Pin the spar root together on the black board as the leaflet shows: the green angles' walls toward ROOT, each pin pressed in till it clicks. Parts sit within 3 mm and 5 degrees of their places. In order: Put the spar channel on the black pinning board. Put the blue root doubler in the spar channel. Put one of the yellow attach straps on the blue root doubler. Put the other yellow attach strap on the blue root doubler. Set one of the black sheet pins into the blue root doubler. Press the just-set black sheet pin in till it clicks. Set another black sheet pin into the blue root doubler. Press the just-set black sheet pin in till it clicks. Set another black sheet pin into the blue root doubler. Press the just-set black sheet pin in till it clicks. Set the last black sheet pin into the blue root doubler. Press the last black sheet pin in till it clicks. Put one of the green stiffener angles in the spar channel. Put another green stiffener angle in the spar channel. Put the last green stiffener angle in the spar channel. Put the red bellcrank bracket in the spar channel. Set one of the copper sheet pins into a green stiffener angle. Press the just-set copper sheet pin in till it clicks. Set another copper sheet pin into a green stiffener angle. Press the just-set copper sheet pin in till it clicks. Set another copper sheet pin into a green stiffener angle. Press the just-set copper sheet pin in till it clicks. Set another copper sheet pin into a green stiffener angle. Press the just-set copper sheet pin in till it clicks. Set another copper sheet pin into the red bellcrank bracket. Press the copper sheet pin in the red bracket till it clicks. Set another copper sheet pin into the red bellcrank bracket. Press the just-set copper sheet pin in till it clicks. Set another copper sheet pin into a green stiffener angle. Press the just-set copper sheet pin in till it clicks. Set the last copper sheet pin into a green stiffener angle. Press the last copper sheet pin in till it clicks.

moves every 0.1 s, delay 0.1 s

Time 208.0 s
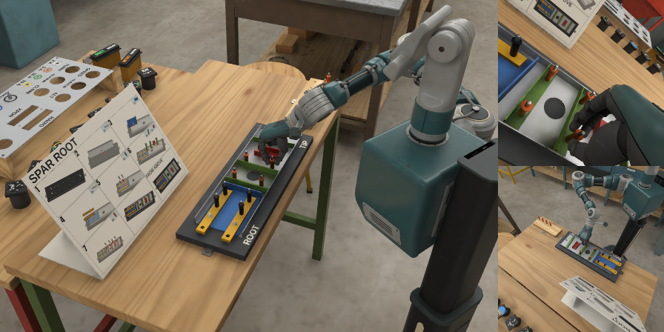C540 R514735540498600498408499539010t515533624i524558626m506558626r490543556l478542551e610674572

R506481496502500498500t500491500i500510499m500510499r500498506l500499503e502483499
R509489494t500495500i500507500m500507500l501498506
R511497493r500499503
R508502495r500500502l500500503
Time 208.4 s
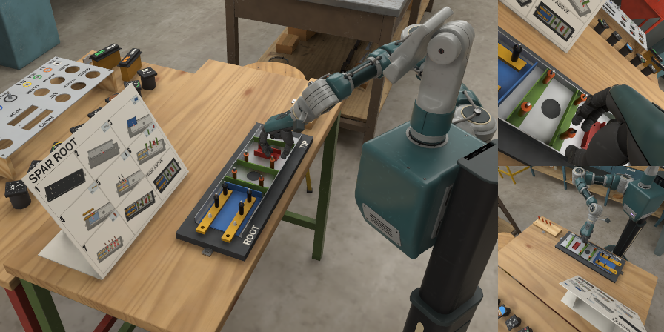C540 R518730539500600500408500539026t515526624i524567625m506567625r490540562l479539557e611669572

R503507498i500499500m501499500r500500502l500500502
R500509498l500500502
R499508498r500500502
R500508499r500500502
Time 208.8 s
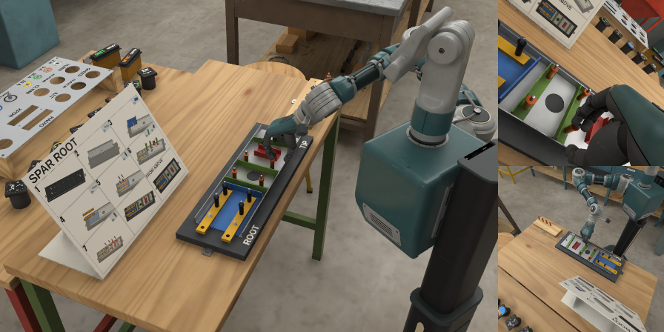C540 R519734538500600499408500539024t516527624i524566625m506566625r490540565l478539559e612671572

R500508499
R500508500
R501511500m500501501
R502513500
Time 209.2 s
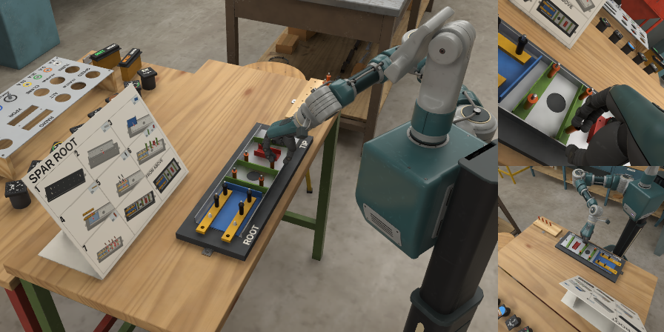C540 R519735539498600500408499539023t516527624i524564625m506565624r490540566l478539559e612673572

R502514500i500503501
R502514499m500504502
Ri500505502
Rm500505502
Ri500506502
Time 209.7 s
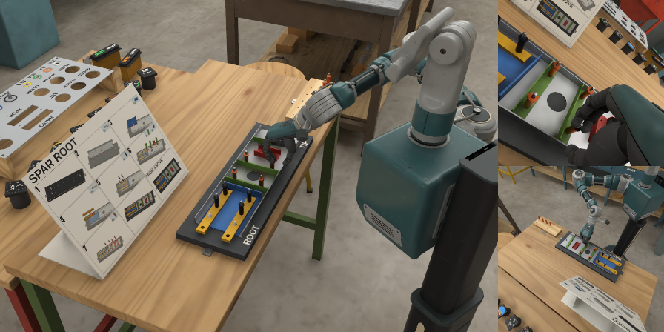C540 R519736539498600500408498539022t516527624i523564625m506564624r490540566l478539559e612674572

R502509499i500506502
R501504499i500507502m501505502
R500497498m501505502
R499490498e500489500
R500483500e502485499
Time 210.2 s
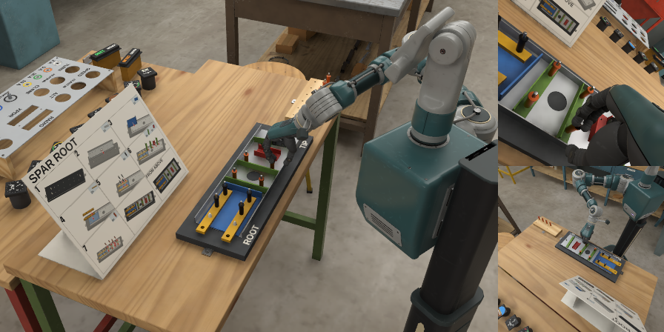C540 R519734539500600499408500540027t516527624i524570626m506569626r490540566l478539559e612672572

R504477508i500501500
R509477520i500497499m500498499
R515485534i500496499m500497499
R519495544501500501500
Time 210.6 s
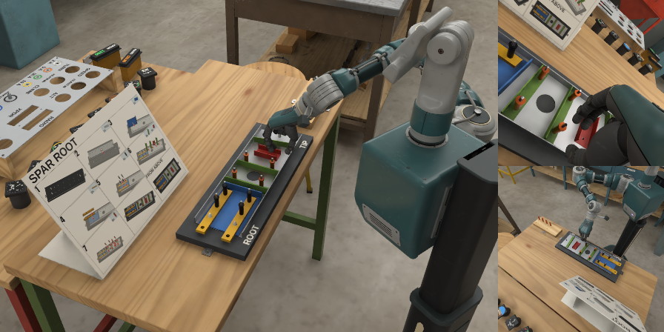C540 R521726545500600500408500539027t516527624i523569626m507569626r490540566l478539559e621667572

R520501549e539503497
R520503549e536503496
R519502548e531503495
R520503547500501501500e528505494
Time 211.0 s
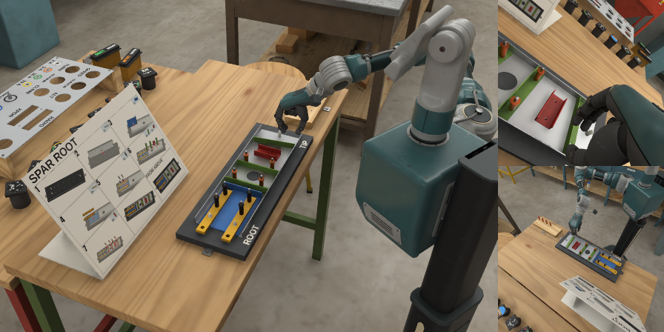C540 R530726567499600500408499539025t516527624i523567626m507567626r490540566l478539559e636669570

R520502548e525504494
R520503548501500501500
R519503548
R520503548
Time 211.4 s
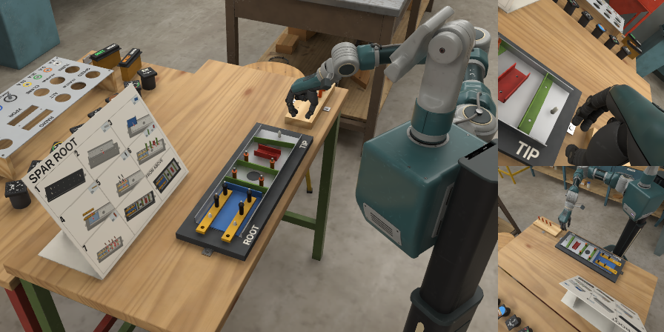C540 R540728591497600500408497540025t516527624i523567626m507567626r490540566l478539559e645671568

R520502548501500501500
R520503547
R519503547501500501500e500504500
R518505545
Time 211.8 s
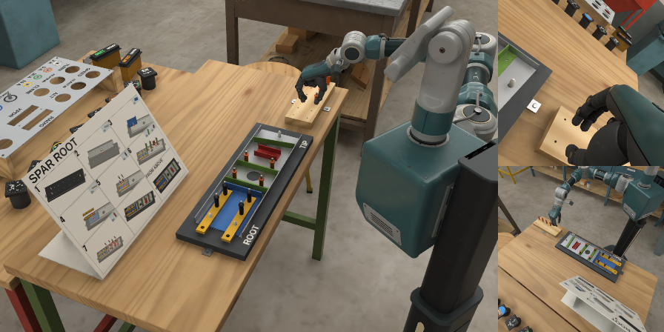C540 R548729610495600501408495540025t516527624i523567626m507567626r490540566l478539559e647673568

R514510535
R509517521501500500500
R504519509
R501518501
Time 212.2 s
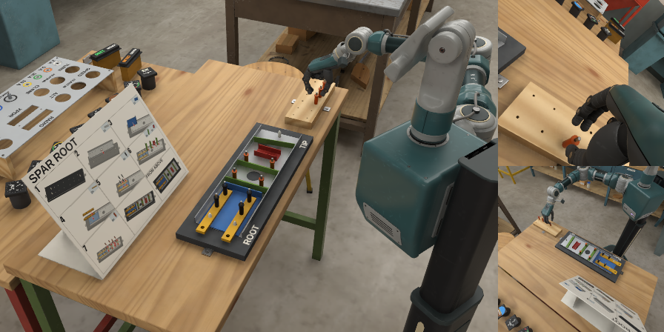C540 R553734624495600502409495540025t516527624i523567626m507567626r490540566l478539559e645677568

R500511498
hold
hold
hold
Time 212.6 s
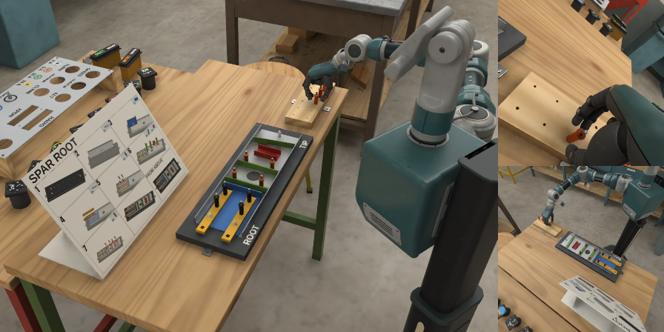C540 R553738624495600502409494540025t516527624i523567626m507567626r490540566l478539559e645678568

R499500498t499503501i500494500m500494500
hold
Rt500504500i500494500m500494500
Rt500506500i500494500m500494500
Rt500506500i500494500m500494500
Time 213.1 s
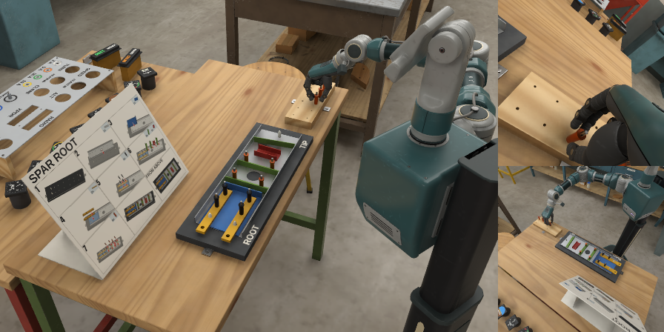C540 R553739624495600502409494540014t515531625i523560626m507560626r490540566l478539559e644678568

Rt500505500i500494500m500494500
Rt500506500i500493500m500494500
R500496499t500503499i500498499m499498499
R499483498t500506498i499498498m499498498r500500498l501500499
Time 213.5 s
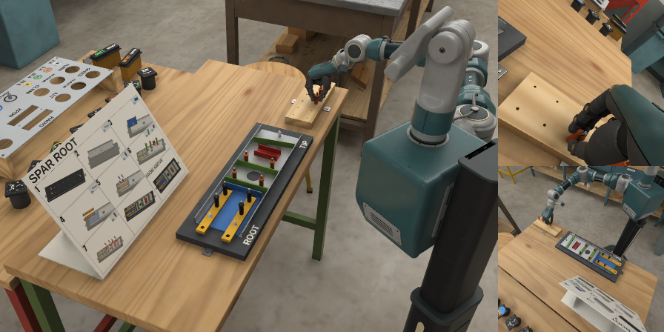C540 R553738624495600502409494540005t515534625i524554626m507555627r490540566l478539559e644678568

R497470494r500500497l501500497
R486473480i500500499e501487499
R475485465t500504499i500499500m500497499r500500497e496489501
R469494458r500501498l500501498e492490502
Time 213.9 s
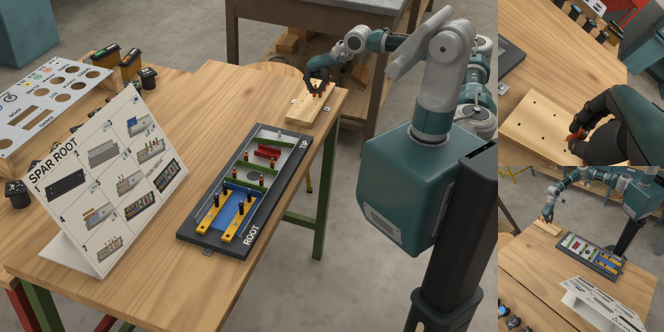C540 R547729616495600502409494540005t515536624i524555625m506556626r490540562l479539557e644673568

R468497457
R468497456
R469498456
R469499456
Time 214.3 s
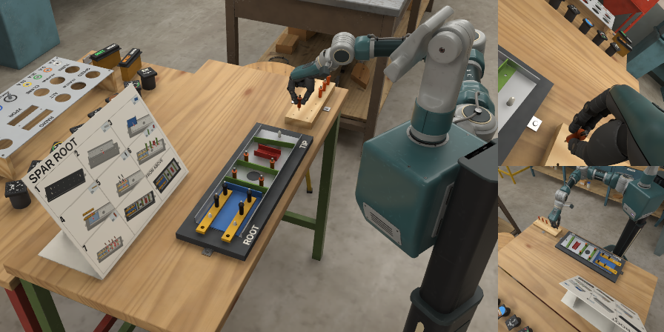C540 R534728598495600502408495540005t515535625i524555626m506556626r490541561l479540555e638671570

R469499456e478494504
R469498456
R468497456
R469498456
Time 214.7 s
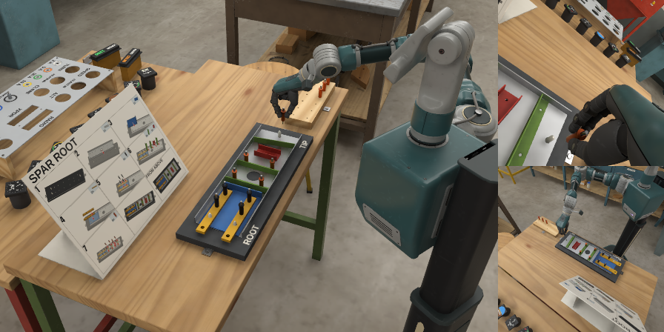C540 R518727577495600502408495540005t515535625i524555626m506556626r490541561l479540555e627669572

R469499457
R471502459e465498500
R475507464
R485514478
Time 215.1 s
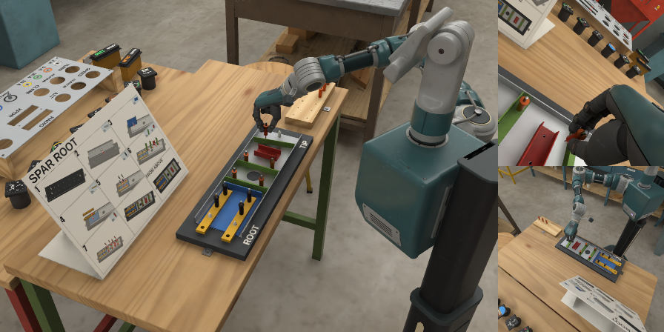C540 R508729562495600502408495540005t515535625i524555626m506556626r490541561l479540555e612668572

R496519492500500501500
R501514499
hold
hold
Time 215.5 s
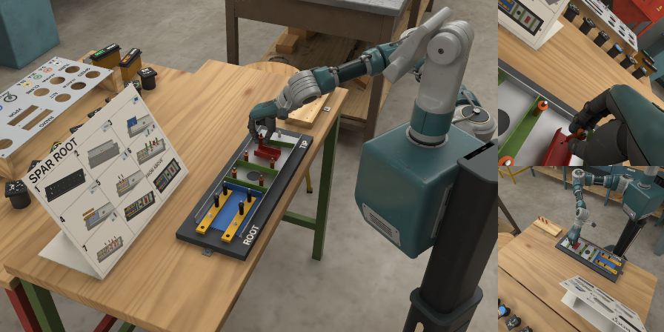C540 R507734561495600501408494540005t515535625i524555626m506556626r490541561l479540555e611672572

hold
R499502498501500499500
R499505498502500498500
R499506498
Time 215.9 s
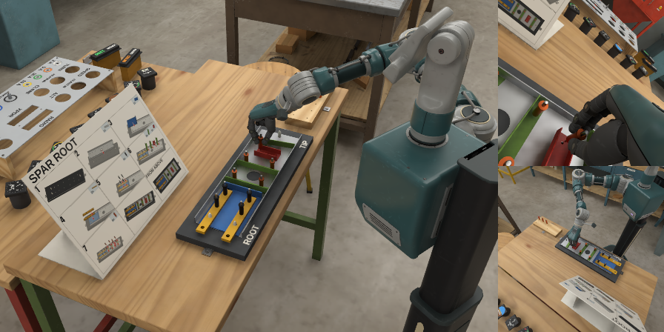C540 R507735561496600503408495540005t515535625i524555626m506556626r490541561l479540555e609672572

R499504499
R500503499
hold
R500501499
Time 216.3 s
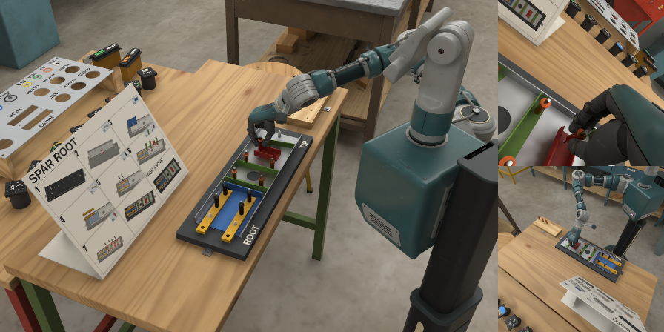C540 R506737561496600503408495540005t515535625i524555626m506556626r490541561l479540555e609673572

hold
Rt499504498m500497498r500500499
hold
Rt499506498i499498499m500496498
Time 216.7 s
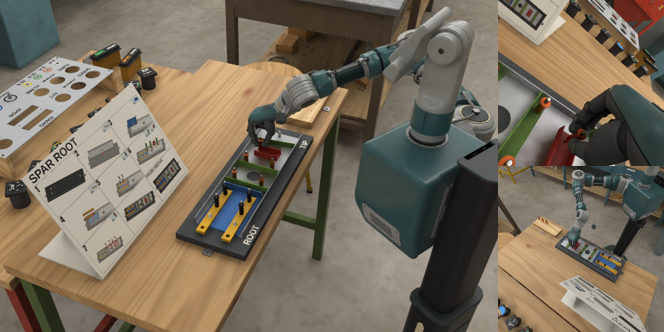C540 R506737561496600503408495540005t515535624i524555626m506556625r490541561l479540555e609673572

R500500498t500510497i499495498m500494497l500500499
R500501498t500515495i499493497m499492496r500501498l500500498
R501503498t500515495m499491496r500501497
R501504498t500511497i499496499m499493497l500501498
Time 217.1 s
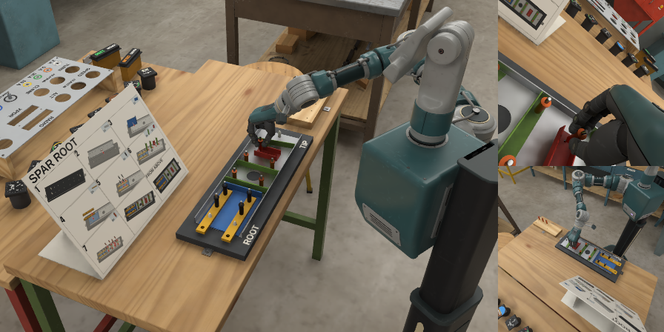C540 R507738561496600503408495540002t515537624i524553625m506555625r490542559l478540553e609673572

R501505498m500493497r499501498l500501498
R500506498t500512496i498496498m500492496r499501498
R500506499t501513495i498495497
Rt501515495i499494498m500491496
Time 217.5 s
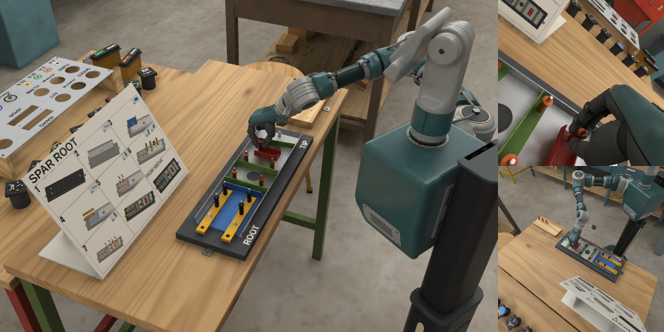C540 R506738561496600503408495540002t515537624i523553625m506555625r490543556l478542551e609674572

Ri499494498
hold
Rt500511496i499496498m499493497
R500501498t500504499i499499500m500497499
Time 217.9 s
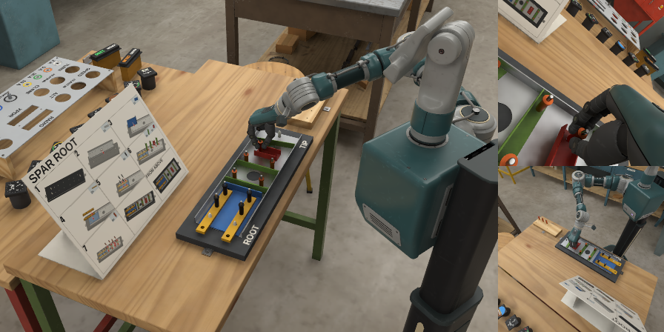C540 R507739561496600503408495540002t515537624i524553625m506556625r490543556l478542551e609674572

R500499498t500499500i500501500m500501500
R499498499t500499500i500502500
R499497499t500498500i500502500m500502500
R500489499t500498500i500502500m500502500e502491500
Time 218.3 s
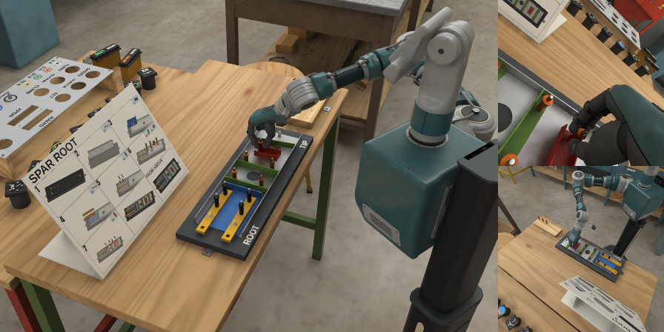C540 R506738561496600503408496540008t515534624i524556625m506558625r490543556l478542551e609674572

R500482498t500495500i500507500m500507500r500499501l500499501
R502480497498500498500t500492500i500510500m500509500r500498504l500499504
R505482497497500496500i500509500r500499503l500499503
R509489496498500497500t500497500m500503500r500499507l501498504
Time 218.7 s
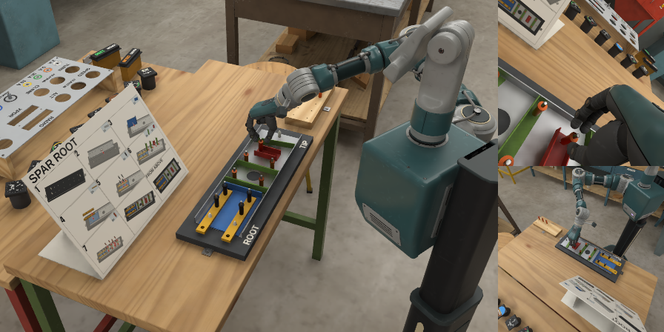C540 R508730560499600500408499540024t514527624i524566625m506567626r490541560l478540554e610669572

R511496494l501498503
R508503496l501499503
R502506498r500500502
R499509499r500500502l501500502
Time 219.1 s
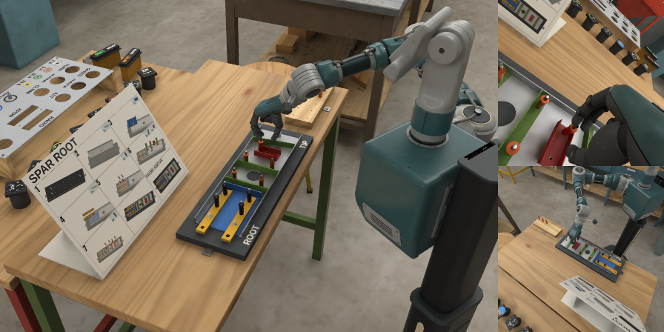C540 R511732559500600500408500540025t515527624i524567625m506567625r490540565l478539558e612669572

R499508498
R500507498
R501508499
R501508500
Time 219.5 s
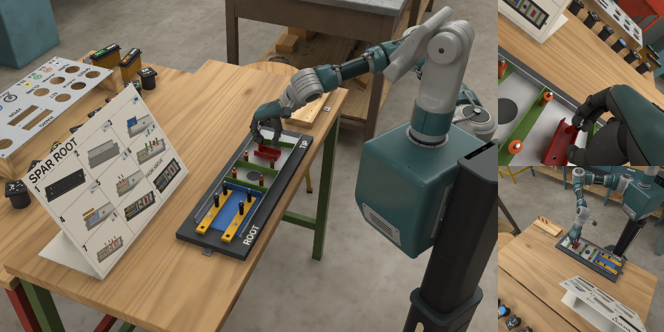C540 R511734559499600500408499540024t515527624i524566625m506566625r490540566l479538559e612671572

R502511500e499502500
R502513500
R502515500499500498500i500501501m500502501
hold
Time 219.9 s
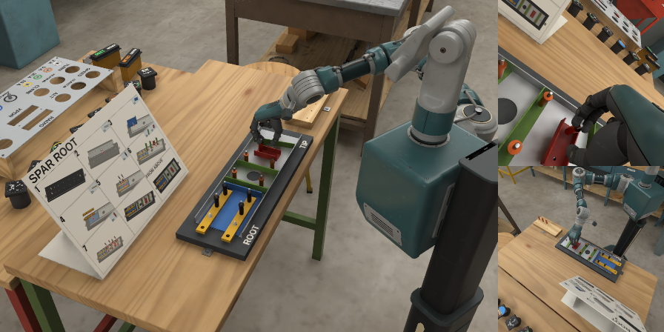C540 R510735559498600500408498539022t515527624i524564624m506564624r490540566l479538559e612671572

Ri500503502m500503502
Rm500504502
Ri500505502
R503510498
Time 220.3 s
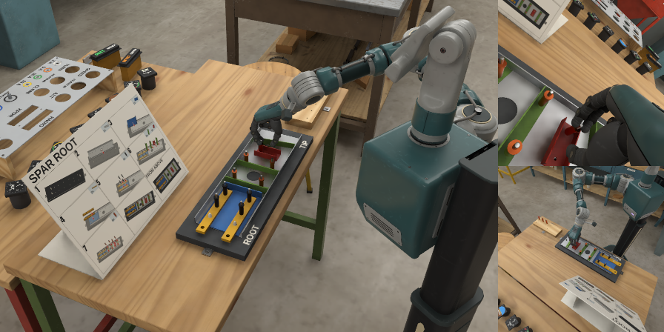C540 R510736559498600500408498539023t515527624i524564625m506565625r490540566l479538559e612671572

R502504498i500505502m501504502
R501497497i500505502
R500490497
R500483499
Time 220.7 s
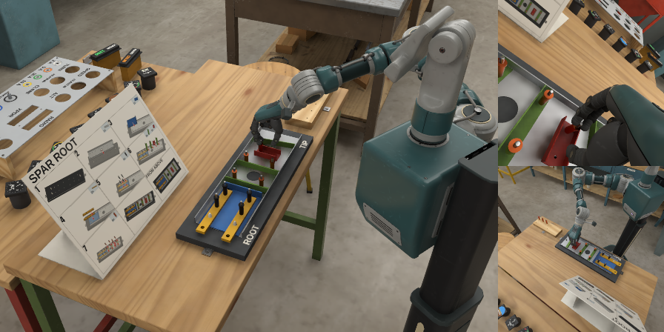C540 R511733559500600499408500540027t515527624i524569627m507569627r490540566l479538559e612670572

R505477507
R512477517i500498499m500498499
R520486530i500497498
R525495539501500501500m499498499e532498499
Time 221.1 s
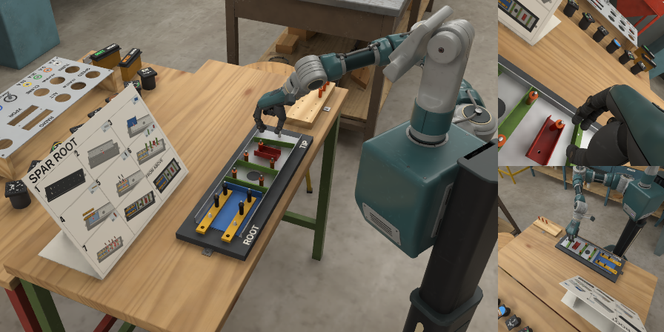C540 R516726567500600500408500540025t515527624i524567626m507568626r490540566l479538559e619667572

R527500542
R527501542
R527503542500500501500
R527503542
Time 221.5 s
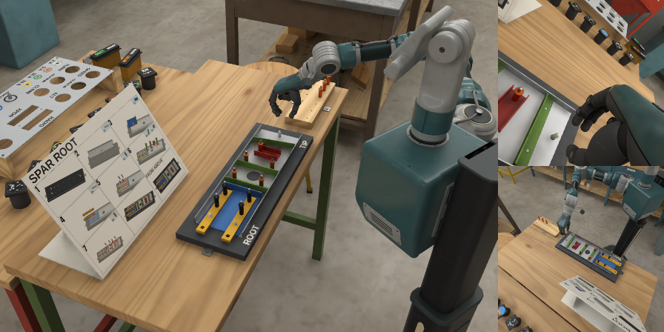C540 R528726586498600500408498540024t515527624i524566625m506567626r490540566l479538559e633668571

R528503542501500501500
R527503542e519506496
R527503542501500501500e513503497
R527502542
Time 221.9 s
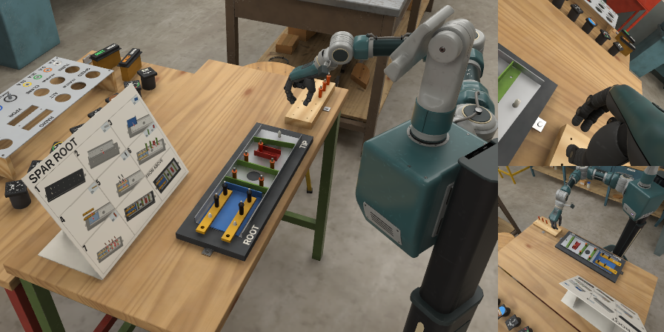C540 R539728605497600501408497540024t515527624i524566625m506567626r490540566l479538559e641671569

R527502542
R528503542500500501500
R527503542
R526505539501500501500
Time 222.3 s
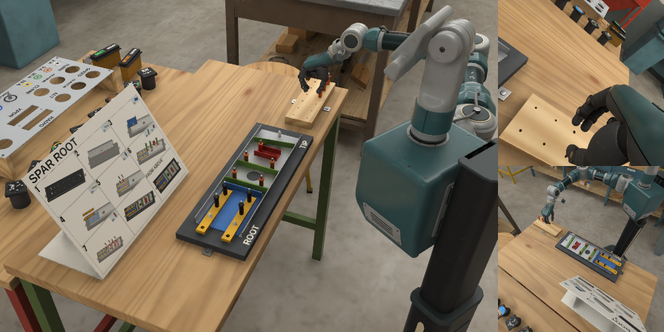C540 R553729627495600501408495540024t515527624i524566625m506567626r490540566l479538559e643675569

R519511529
R511517517
R504519506501500500500e494508502
R501517500e498506500
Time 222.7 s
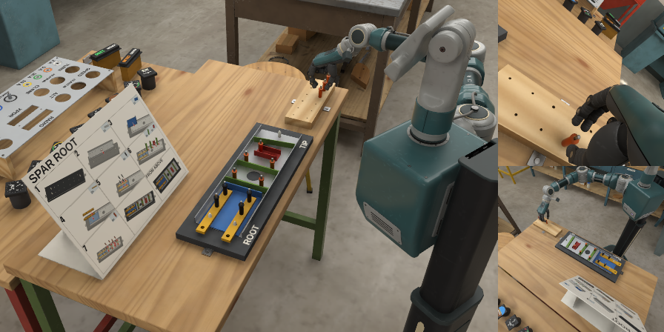C540 R557735634494600502408494540024t515527624i524566625m506567626r490540566l479538559e642679569

R500511498e497503501
Re497503501
hold
hold
